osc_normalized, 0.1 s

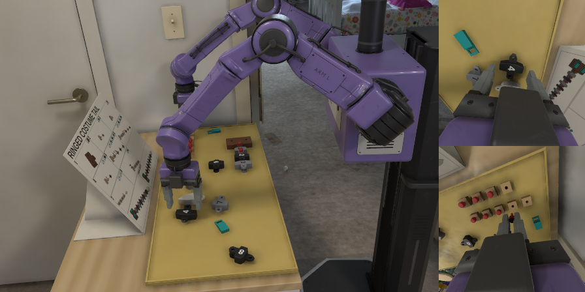R 595 -251 873, 0 0 -100, -1 -100 0, 12. L 548 197 842, 0 0 -100, 100 -8 0, 70. Base. Camera 328 1081 1500, 11 -87 -48, -99 -8 -8

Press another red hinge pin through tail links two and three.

[-0.110, 0.097, 0.000, -0.001, -0.002, 0.068, 1.00, 0.000, 0.000, 0.000, 0.000, 0.000, 0.000, -0.49, 0.000, 0.000, 0.000]
